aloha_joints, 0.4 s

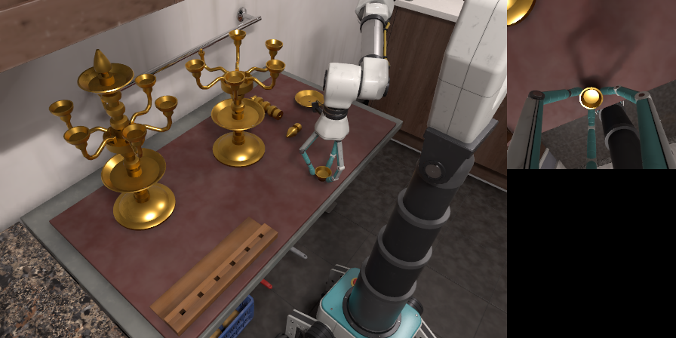R joints 76 18 -123 133 53 -75 -95, 266 33 38, 0 0 -100, -77 -64 0, 40, tips 0 -27 199, 23 13 199, -23 13 199. Torso joints 533. Base. Camera -116 705 791, 50 -51 -70, -71 -70 1
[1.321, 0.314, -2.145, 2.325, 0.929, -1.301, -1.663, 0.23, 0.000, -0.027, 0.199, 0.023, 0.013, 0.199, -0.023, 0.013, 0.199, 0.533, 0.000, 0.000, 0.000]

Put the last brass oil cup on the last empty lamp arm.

[1.381, 0.298, -2.069, 2.369, 1.034, -1.337, -1.636, 0.13, 0.000, -0.010, 0.194, 0.000, 0.001, 0.191, 0.002, 0.000, 0.191, 0.533, 0.000, 0.000, 0.000]
